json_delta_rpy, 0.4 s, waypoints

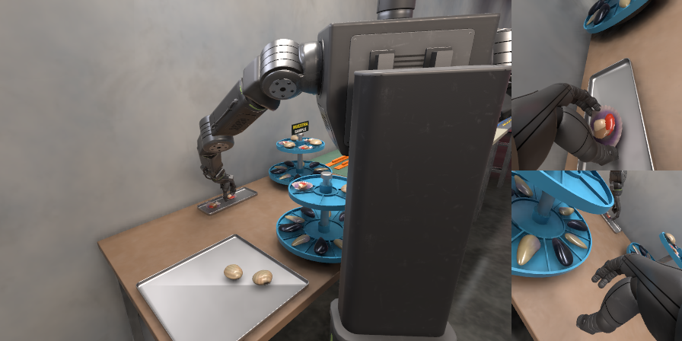R 352 -118 132, 0 0 -100, 43 90 0, 49, tips 13 9 104, 20 70 105, 5 70 105, -8 34 55, -18 33 50. L 551 447 24, 2 -1 -100, -96 27 -2, 54, tips 13 -6 105, 20 -72 105, 5 -73 105, -8 -34 53, -18 -33 47. Base. Camera -565 217 566, 93 9 -35, 8 -100 -5

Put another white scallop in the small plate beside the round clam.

{"right": {"position": {"x": -0.3, "y": -0.5, "z": 0.0}, "rotation": {"roll": 0.1, "pitch": -0.2, "yaw": -0.9}, "thumb": {"thumb_x": -0.6, "thumb_y": 0.8, "thumb_z": -0.1}, "index": {"index_x": 0.0, "index_y": 0.2, "index_z": 0.0}, "middle": {"middle_x": 0.0, "middle_y": 0.2, "middle_z": 0.0}, "little": {"little_x": 0.2, "little_y": 0.0, "little_z": 0.1}}, "left": {"position": {"x": -16.0, "y": -7.8, "z": 90.4}, "rotation": {"roll": 0.1, "pitch": 0.0, "yaw": -16.8}, "grip": 0.49, "thumb": {"thumb_x": 0.0, "thumb_y": -3.2, "thumb_z": 0.0}, "index": {"index_x": -0.1, "index_y": 2.0, "index_z": 0.0}, "middle": {"middle_x": 0.0, "middle_y": 2.1, "middle_z": 0.0}, "ring": {"ring_x": 0.0, "ring_y": -1.0, "ring_z": -1.3}, "little": {"little_x": 0.1, "little_y": -0.5, "little_z": -0.7}}, "base": {"forward": -0.1, "left": 0.3, "turn_left": -0.1}}
